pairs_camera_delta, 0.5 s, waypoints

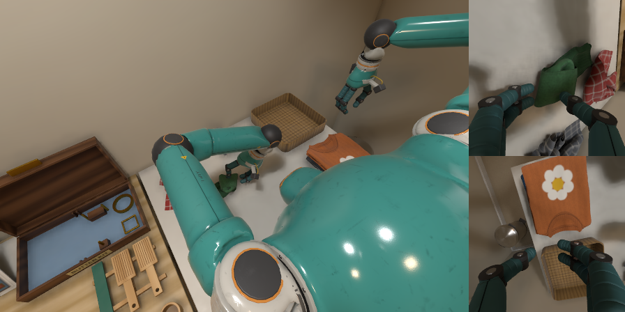R 397 -172 758, 8 61 79, -92 34 -17, 33, tips 0 -26 145, 12 24 147, -12 25 146. L 7 78 828, -43 59 69, -90 -21 -38, 39, tips 0 29 146, 12 -28 146, -12 -27 146. Base. Camera 1545, -8 -61 -79

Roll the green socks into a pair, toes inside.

R: position x=+0 y=+0 z=+1 grip=+1 thumb thumb_x=+0 thumb_y=+0 thumb_z=+0 index index_x=+0 index_y=+0 index_z=+0 | L: position x=-13 y=+11 z=+14 rotation rx=+0.1 ry=+0.0 rz=+0.1 grip=-1 thumb thumb_x=+0 thumb_y=-2 thumb_z=+0 index index_x=+0 index_y=+2 index_z=+0 middle middle_x=+0 middle_y=+2 middle_z=+0 | base forward=+0 left=+0 turn_left=+0.0
